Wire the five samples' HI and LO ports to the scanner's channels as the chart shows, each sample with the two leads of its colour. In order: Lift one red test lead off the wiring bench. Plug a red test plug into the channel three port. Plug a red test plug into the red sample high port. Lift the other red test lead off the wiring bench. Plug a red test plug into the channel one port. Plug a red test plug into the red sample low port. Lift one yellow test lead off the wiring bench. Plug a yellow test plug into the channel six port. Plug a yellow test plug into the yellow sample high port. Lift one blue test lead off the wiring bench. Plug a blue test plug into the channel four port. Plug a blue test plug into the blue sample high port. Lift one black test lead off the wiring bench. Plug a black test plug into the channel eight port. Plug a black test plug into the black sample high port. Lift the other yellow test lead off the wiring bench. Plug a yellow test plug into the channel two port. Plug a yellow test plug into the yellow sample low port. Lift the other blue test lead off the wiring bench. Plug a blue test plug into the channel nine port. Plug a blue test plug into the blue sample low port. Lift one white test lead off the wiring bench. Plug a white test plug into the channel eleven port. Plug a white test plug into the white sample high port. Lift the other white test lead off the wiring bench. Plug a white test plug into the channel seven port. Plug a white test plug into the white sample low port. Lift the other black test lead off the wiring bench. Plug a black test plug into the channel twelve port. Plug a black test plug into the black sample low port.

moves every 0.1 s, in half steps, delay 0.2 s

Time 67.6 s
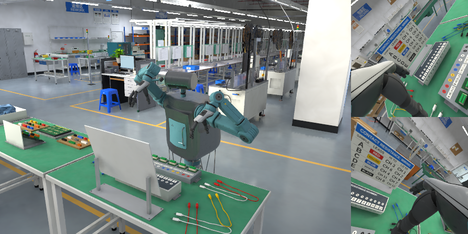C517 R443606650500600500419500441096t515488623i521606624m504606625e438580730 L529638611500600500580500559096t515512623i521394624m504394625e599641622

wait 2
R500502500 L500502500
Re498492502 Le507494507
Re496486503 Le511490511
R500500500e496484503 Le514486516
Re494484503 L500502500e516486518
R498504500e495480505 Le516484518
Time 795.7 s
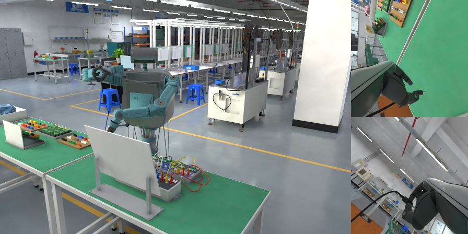C517 R374571664453558433467418452000t518536605i519556607m506545563e342577746 L389680656505583444587468461015t515474625i515433626m506457574e468624703

hold
L500500500
hold
hold
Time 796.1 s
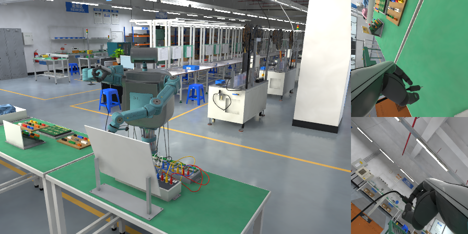C517 R374571664453558433467418452000t518536605i519556607m506545563e342577746 L388683651505583445585468459015t515474625i515433626m506457574e463623704

hold
hold
hold
hold
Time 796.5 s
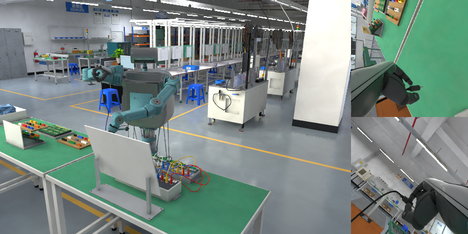C517 R374571664453558433467418452000t518536605i519556607m506545563e342577746 L388683651505583444585468459015t515474625i515433626m506457574e463623704

hold
hold
hold
hold
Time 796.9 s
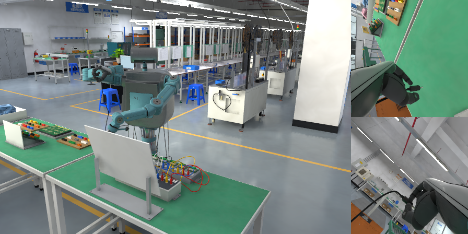C517 R374571664453558433467418452000t518536605i519556607m506545563e342577746 L388684651505583444585468459015t515474625i515433626m506457574e463623704

hold
hold
hold
L500500500500502500500t500497500i500503500
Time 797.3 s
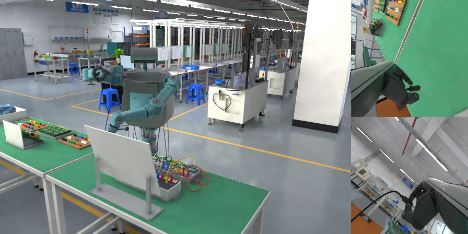C517 R374571664453558433467418452000t518536605i519556607m506545563e342577746 L388684651505583444585468459015t515474625i515433626m506457574e463623704

Lt500494500i500506500
L500498500500502500500i500506500
Lt500495500i501507500
Lt500495500i501507500
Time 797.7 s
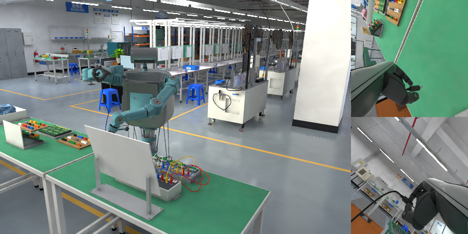C517 R374571664453558433467418452000t518536605i519556607m506545563e342577746 L388684651504583444585468458011t515472625i515435626m506457574e463623704

Lt500495500i501507500
Lt500495500i501507500
Lt501491497i502510496m500500499
Lt502482493i503519491m500500497
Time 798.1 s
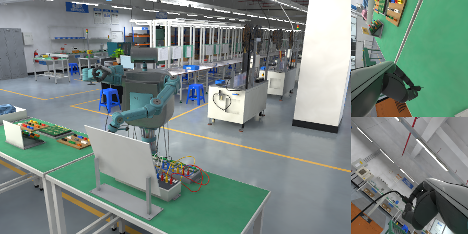C517 R374571664453558433467418452000t518536605i519556607m506545563e342577746 L388683651504583444585468458003t515467625i516442626m506457574e463623704

Lt503474488i505526486
Li505524488m500500497
Lt503474489i505525488m500500497
Lm500500497
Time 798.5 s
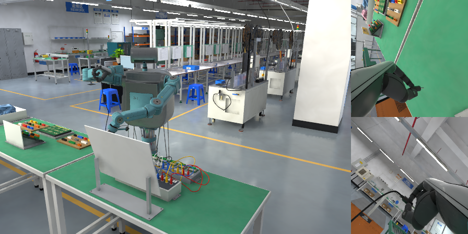C517 R374571664453558433467418452000t518536605i519556607m506545563e342577746 L388683651504583444585468458000t515466624i516445625m506457572e463623704

Lm500500497
hold
Lm500500497
hold
Lm500500497
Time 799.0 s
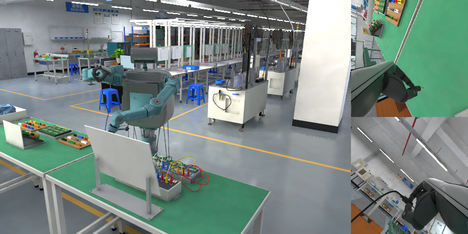C517 R374571664453558433467418452000t518536605i519556607m506545563e342577746 L388683651504583444585468458000t515465624i516445625m506456567e463623704

hold
Lm500499498
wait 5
R500498500505498491500 L506474497
R498498500510498481500 L517446490500498502500
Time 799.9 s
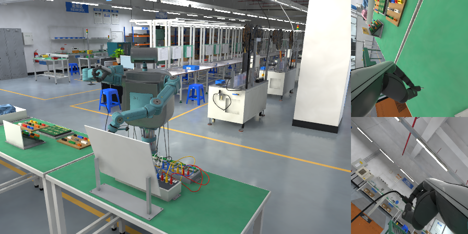C517 R374571664453558433467418452000t518536605i519556607m506545563e342577746 L388683651504583444585468458000t515465624i516445625m506455564e463623704

R498496500515496476500 L537434476499488508500
R500498498518496472500 L554440466499478512500
R498500498518496468500 L568450456498472514500
R498504498518496468500e500496502 L574462453496470516500
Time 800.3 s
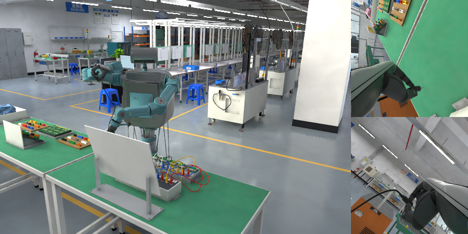C517 R374571664463569437458428445000t518536605i519556607m506545563e342577746 L393673648504583444588471463000t515465624i516445625m506455564e470622701

R498510500518496468500 L576474453496468516500
R498514500518496468500 L574482455496468516500
R498524500518496468500 L567494460496470516500e563506498
R496532498518496470500 L557502465496470516500
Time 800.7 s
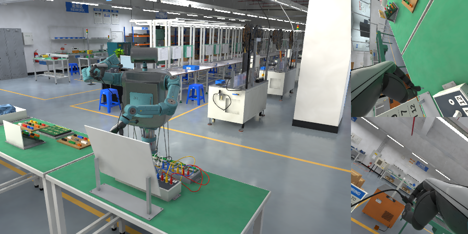C517 R374573664480581445446445437000t518536605i519556607m506545563e342577746 L407666640507582443596479481000t515465624i516445625m506455564e486622697

R498546498518496470500 L544512471496470516500
R498554498518496468500 L533518478496468518500
R498568500518496468500 L520530486496468518500
R496576500518496468500e483546504 L511542491496470516500
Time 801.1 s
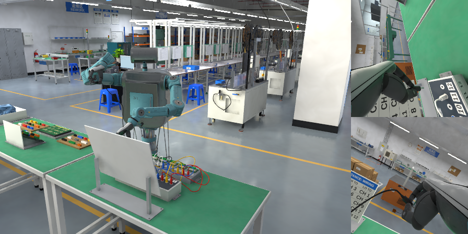C517 R375582664504591458437470428000t518536605i519556607m506545563e341581745 L420666632510581443599492507000t515465624i516445625m506455564e497624698

R496586498518496468500e481550508 L503556492496472514500
R496590498518496468500e480556512 L497566494497476512500
R496594498518496468500e484560512 L497564494497484508500
R496592498518496468500e486560514 L499552494
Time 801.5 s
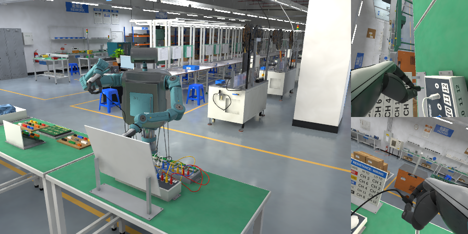C517 R375596664524592469435492424000t518536605i519556607m506545563e338591746 L423674630513582444597502526000t515465624i516445625m506455564e499632702

R498582498518496470500 L500530496
R496568498516496470500 L500512500
R496542500513496475500
R498522500510498481500
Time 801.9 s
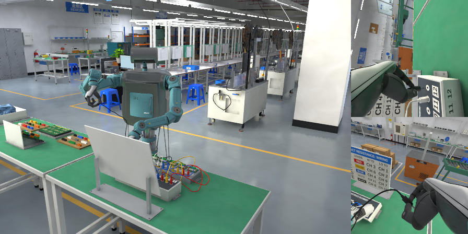C517 R375616664548586484439519423000t518536605i519556607m506545563e336603748 L422685629515581444594506533000t515465624i516445625m506455564e495637705

R500508500
hold
R500500500500500500500
L500500500
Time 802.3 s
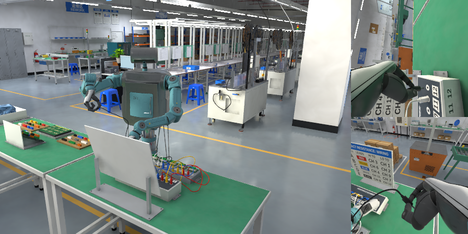C517 R375621664558581490443531424000t518536605i519556607m506545563e336607749 L422685629515581444594506533000t515465624i516445625m506455564e495637705

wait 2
L500510500500500502500t505474489m500500499
L500518498
L500516498500500502500
L500508500
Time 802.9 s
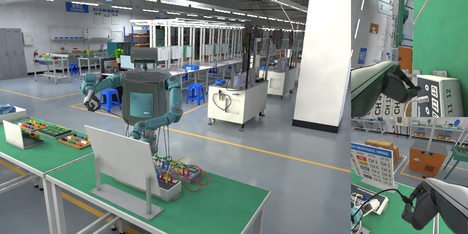C517 R375621664558581490443531424000t518536605i519556607m506545563e336607749 L422686629514581444594506533000t515465624i516445625m506455564e495637705

Rt503516491 L498508500
L498508500
L500510502
L500510502
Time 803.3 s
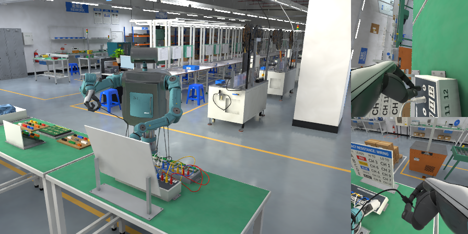C517 R375621664558581490443531424000t518536605i519556607m506545563e336607749 L422688628514581443594507533000t516465624i516445625m506455563e495638706

hold
hold
R498500498
hold
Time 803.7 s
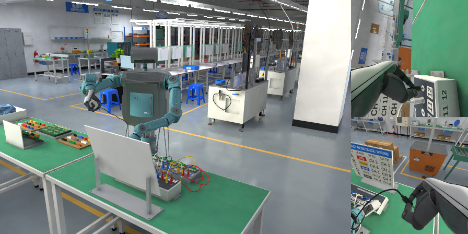C517 R375621664558581490443531424000t518536605i519556607m506545563e336607749 L422689628514581443594507533000t515465624i516445625m506455563e494638706

L502504500
hold
L502508500t505468485i506531484
L500512500t506467484i507532482
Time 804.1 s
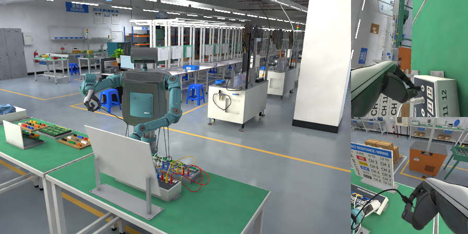C517 R375621664558581490443531424000t518536605i519556607m506545563e336607749 L422689628514581443594507533000t515465624i516445625m506455563e494638706

R500500500 L502518500
L506522503
L508524503
L510528503
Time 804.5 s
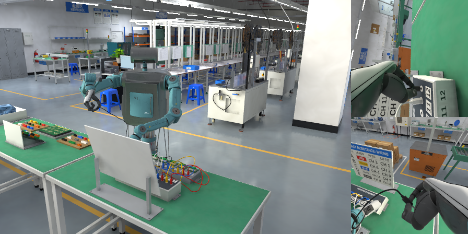C517 R375620664558581490443531424000t518536605i519556607m506545563e336607749 L422691628513581443594507532000t514464624i516445626m506455563e494639706

L511532505
L513538506
L513532506
L513532506t506468485i507534481
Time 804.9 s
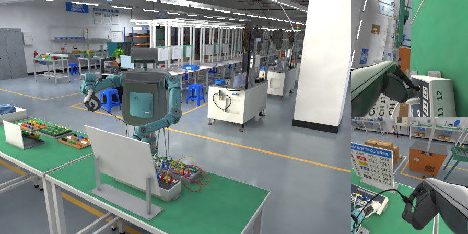C517 R375620665558581490443531424000t518536605i519556607m506545563e336607749 L422692629512581442594508532000t514464623i516444626m506455563e494640707

L510524503
L504510498
L502504498
L502504498
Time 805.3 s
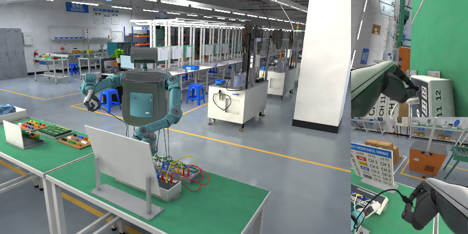C517 R375621665558581490443531424000t518536605i519556607m506545563e336607749 L422693629512581442594509532000t512462623i516443626m506455563e494640707

hold
hold
L500500500500500500500
hold
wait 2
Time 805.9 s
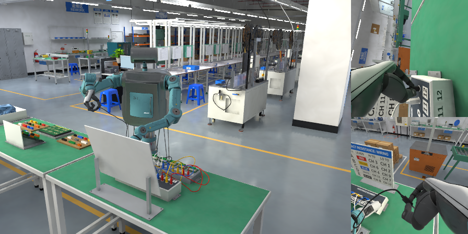C517 R375621664558581490443531424000t518536605i519556607m506545563e336607749 L422692629513581443594508533000t513463623i516444626m506455563e494640707

Lt503480492i504522490
Lt501496499i501504499
Lt500501500i500499500
Lt500501500i500499500
Lt501502500i500499500
Lt501502500i500498500
Lt501507500i499492499m500501503
Lt501509500i499489498m500502504
Lt501506500i499492499m500501507
Li500497500m500500504
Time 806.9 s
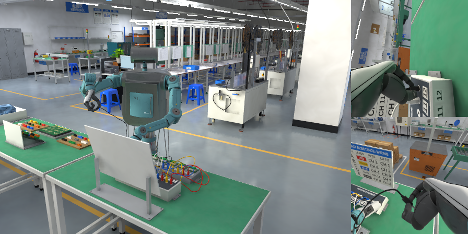C517 R375621664558581490443531424000t518536605i519556607m506545563e336607749 L422692629513581443594508533006t514468624i516439626m506455564e494640707

L500498502m500500503
L501490506m500500502
L501478512500500498500t501500501m500500502
L498466518m500500502
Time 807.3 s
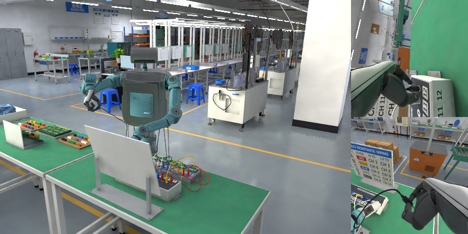C517 R375621664558581490443531424000t518536605i519556607m506545563e336607749 L422692629513581443594508533015t514474624i515431625m506457569e494640707

L495456522m500500502
L495448526m500500502
L500446530m500500502
L515450540m500499502
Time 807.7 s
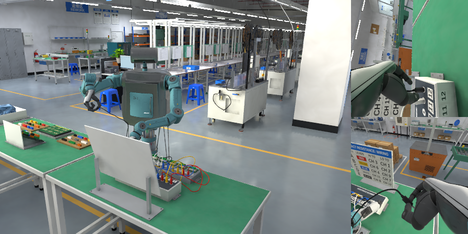C517 R375621664558581490443531424000t518536605i519556607m506545563e336607749 L422686632514581443594507532015t515474625i516432625m506457572e497639707

L530454550
L541448559
L544438566502500500500
L544434568504500502500
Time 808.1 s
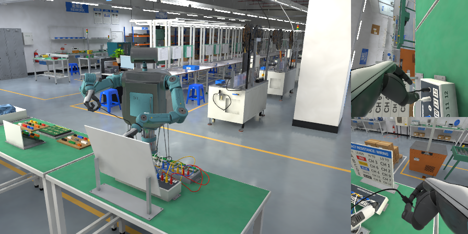C517 R375621664558581490443531424000t518536605i519556607m506545563e336607749 L425675641514581443594507532015t515474625i516432625m506457574e505639707

L539430561509498507500
L534430554519498512500
L528424548526498517500
L521418543530498522500
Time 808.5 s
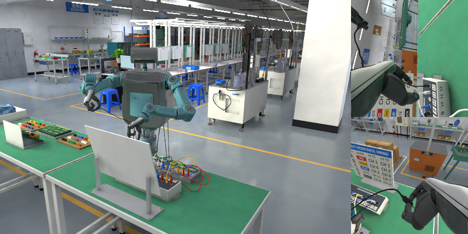C517 R375621664558581490443531424000t518536605i519556607m506545563e336607749 L433661654511583445594509533015t515474625i516432625m506456574e518636709

L512412538531496524500e522460487
L498406530532496522500
L485402520530498522500
L471402511530498522500
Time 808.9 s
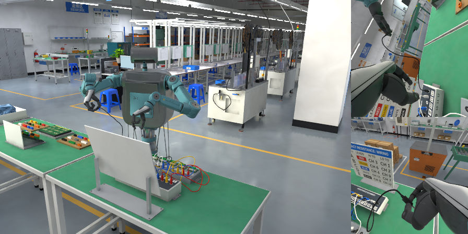C517 R375621664558581490443531424000t518536605i519556607m506545563e336607749 L438645664499593462592516537015t515474625i516432625m506456574e525629708

L455406503530498522500
L442414495528498521500
L432422492526498521500
L423432491526498521500
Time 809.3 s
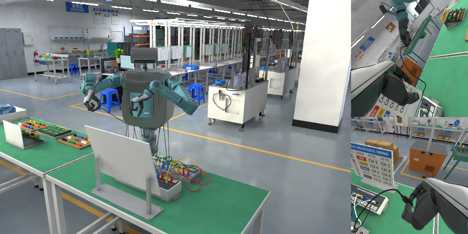C517 R375620664558581490443531424000t518536605i519556607m506545563e336607749 L433627668487597480588521542015t515474625i516432625m506456574e519622702

L418442494528496521500
L417454500527496523500
L419466502527496523500
L419480502527498523500
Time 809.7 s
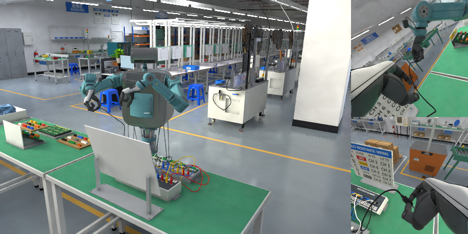C517 R375621664558581490443531424000t518536605i519556607m506545563e336607749 L415610667470595501584525549015t515474625i516432625m506456574e502616696

L418492492526498521500
L415502469520498517500
L421506454513498512500
L439508454505498507500
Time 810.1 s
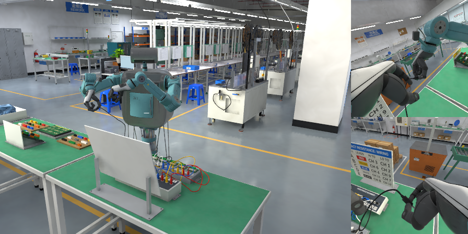C517 R375621664558581490443531424000t518536605i519556607m506545563e336607749 L400605668457589517579528555015t515474625i516432625m506456574e488616695

L462508465
L484504482
hold
hold
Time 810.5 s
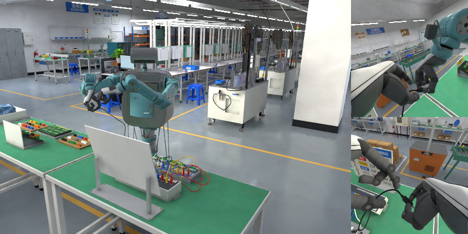C517 R375621664558581490443531424000t518536605i519556607m506545563e336607749 L384606659451583525577528558015t515474625i516432625m506456574e476612696

hold
hold
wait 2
L496508502493508507500
L492516503486516512500
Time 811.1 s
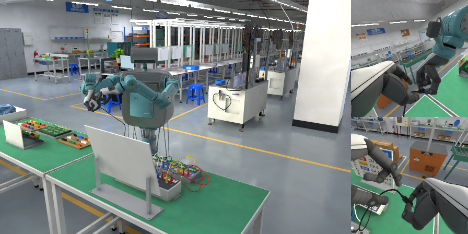C517 R375621664558581490443531424000t518536605i519556607m506545563e336607749 L384606659451583524576528558015t515474625i516432625m506456574e476611696

L489518505484522516500
L489518507484522518500
L489520507484522518500
L489520505484520516500
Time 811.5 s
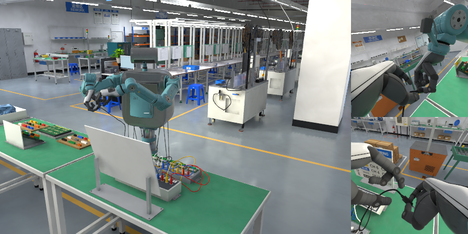C517 R375621664558581490443531424000t518536605i519556607m506545563e336607749 L382608659447582523579538548015t515474625i516432625m506456574e476615697

L487520505491512509500
L485522506498504504500
L485518506
L489514505
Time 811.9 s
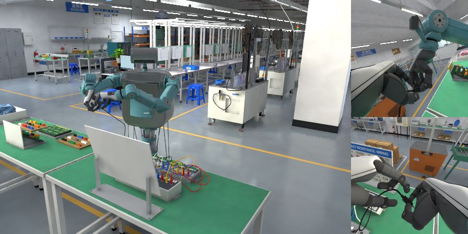C517 R375621664558581490443531424000t518536605i519556607m506545563e336607749 L379612660441578522580551533015t515474625i516432625m506456574e474620699

hold
hold
L500500500
hold
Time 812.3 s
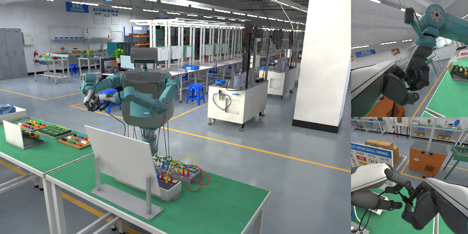C517 R375621664558581490443531424000t518536605i519556607m506545563e336607749 L377615661441578522579551532015t515474625i516432625m506456574e473622700

hold
Lt500494500i500504500
hold
Lt500494500i500504500
Lt500495500i500505500
Lt500495500
Lt500495500i500505500
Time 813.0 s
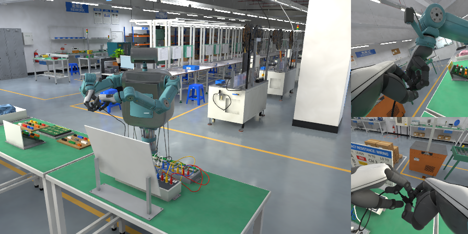C517 R375621664558581490443531424000t518536605i519556607m506545563e336607749 L377615661441578522579551532008t515469625i516435625m506456574e473621700

Lt499494500i500505500
Lt499500499i500505500
Lt500494498i501505499
Lt502484494i503514494m500500497
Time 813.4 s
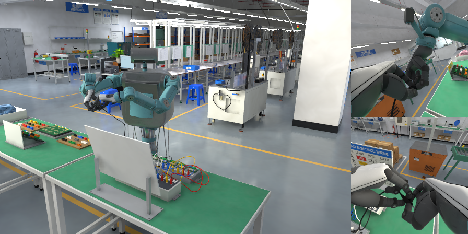C517 R375621664558581490443531424000t518536605i519556607m506545563e336607749 L377615661441578522579551532002t516465625i516440626m506456574e473621700

Lt503474490i504522490
Lt503473488i504524488m500500497
Lm500500497
Li501525488m500500497
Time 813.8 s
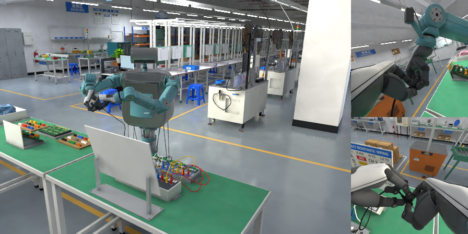C517 R375621664558581490443531424000t518536605i519556607m506545563e336607749 L377615661441578522579551533000t516463624i518442625m506456572e473621700

Lt503475489m500500497
Lm500500497
hold
Lm500500497
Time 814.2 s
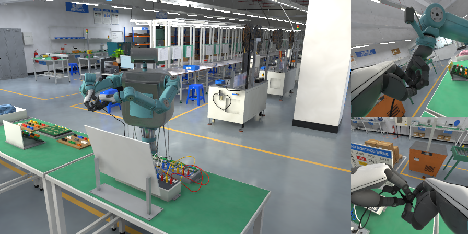C517 R375620664558581490443531424000t518536605i519556607m506545563e336607749 L377615661441578522579551533000t515462624i518442625m506456568e473622700

Rt501512494i502488493
Rt500504498i501495498 Lt504475489m500500497
Rt500499500i499500500
Rt500499500i498501500
Rt500498500i499502499 Lm500499499
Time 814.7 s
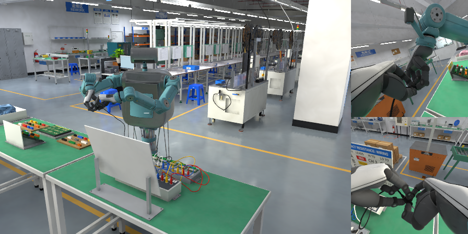C517 R375621664558581490443531424001t518535605i521556607m506545563e336607749 L377615661441578522579551533000t515462624i518442625m506456565e473622700

Rt501497501i500502499
Rt500494501i499506500m500499502
Rt500493502i499506501m500499505
Rt499497500m500500506
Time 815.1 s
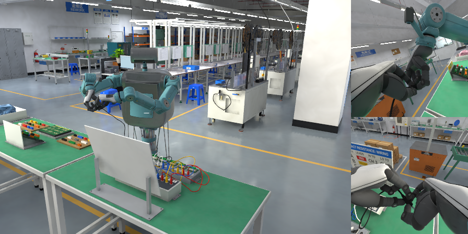C517 R375620664558581490443531424004t518533606i518559607m506545563e336607749 L377615661441578522579551532000t515462624i518442625m506455563e473622700

Rm500500506
Rt500502499m500500506
R494492501m500499505
R488484503t500501500 Lt505475489
